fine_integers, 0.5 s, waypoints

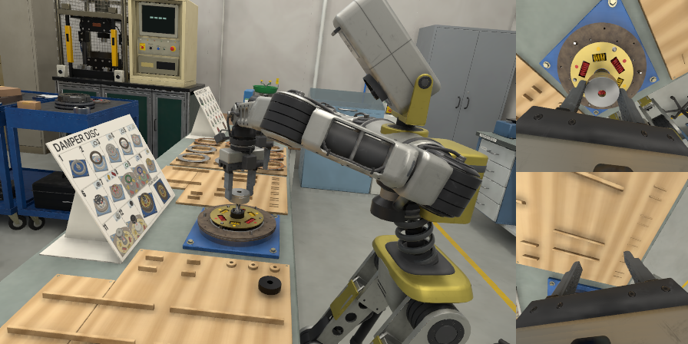R 365 -371 104, 0 0 -100, -91 -41 0, 77. L 410 -93 111, 0 0 -100, -82 -57 0, 57. Base. Camera 412 813 457, -5 -95 -30, -100 3 8
36491,-37108,10376,26412,-16987,52,7657,40962,-9260,11073,-27824,14580,-43,5737,0,0,0

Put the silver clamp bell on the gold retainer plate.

36466,-37100,10379,26430,-16988,40,7657,41075,-9278,9133,-27817,14579,-42,4770,4,-4,-1
